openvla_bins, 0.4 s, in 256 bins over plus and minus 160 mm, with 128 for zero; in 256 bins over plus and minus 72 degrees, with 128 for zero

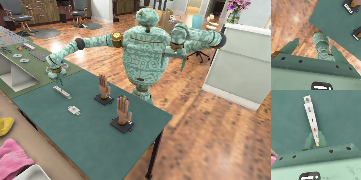R -568 -37 1150, -6 81 59, 60 -44 67, 17. L 221 -137 921, -7 81 58, -97 -20 17, 110. Base. Camera 749, 7 -81 -58

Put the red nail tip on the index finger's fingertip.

126 130 129 128 128 128 39 128 128 128 128 128 128 255 128 128 128
